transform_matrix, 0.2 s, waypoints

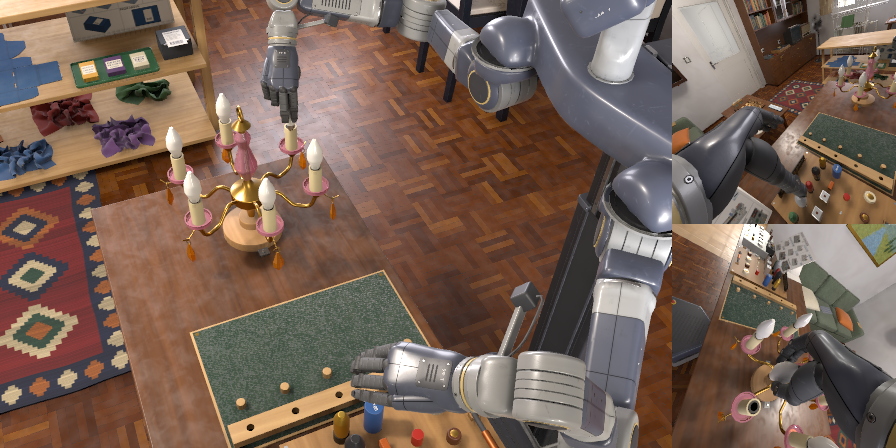R 426 -459 287, 0 1 -100, 34 94 1, 27, tips 15 26 124, 24 67 125, 6 68 125, -10 43 56, -22 42 51. L 486 309 432, -7 -41 -91, -85 50 -16, 96, tips 15 12 123, 21 -106 124, 4 -106 125, -13 -107 122, -28 -104 102. Base. Camera 733 751 1217, -22 -66 -72, -95 32 0
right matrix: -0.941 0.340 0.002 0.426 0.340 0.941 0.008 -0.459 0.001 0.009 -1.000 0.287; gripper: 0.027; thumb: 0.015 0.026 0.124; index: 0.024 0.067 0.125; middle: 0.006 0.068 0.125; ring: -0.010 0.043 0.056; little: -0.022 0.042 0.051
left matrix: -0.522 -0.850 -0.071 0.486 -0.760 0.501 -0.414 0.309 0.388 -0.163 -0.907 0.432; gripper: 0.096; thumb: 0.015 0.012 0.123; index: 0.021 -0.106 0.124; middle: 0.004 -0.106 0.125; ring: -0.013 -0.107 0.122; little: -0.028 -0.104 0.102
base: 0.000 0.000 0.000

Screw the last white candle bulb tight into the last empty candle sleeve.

right matrix: -0.960 0.282 -0.002 0.418 0.282 0.960 0.001 -0.497 0.002 0.000 -1.000 0.274; gripper: 0.012; thumb: 0.015 0.039 0.121; index: 0.023 0.062 0.123; middle: 0.006 0.061 0.123; ring: -0.010 0.042 0.056
left matrix: -0.522 -0.850 -0.071 0.486 -0.760 0.501 -0.414 0.309 0.387 -0.163 -0.907 0.432
